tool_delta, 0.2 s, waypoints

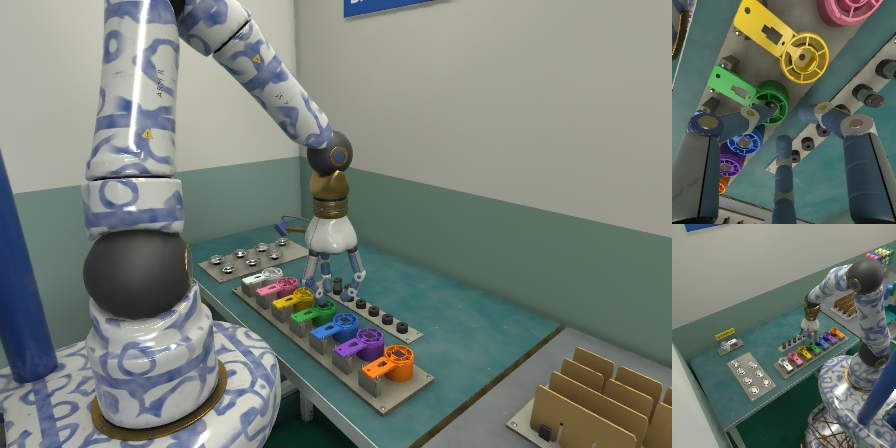R -11 355 658, 0 100 1, 72 -1 70, 33, tips 0 -25 146, 21 13 146, -21 12 146. Base. Camera 416, 0 32 95, 100 1 0

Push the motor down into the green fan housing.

R500508508501499500504t500499500i501501500m498501500 B500500500
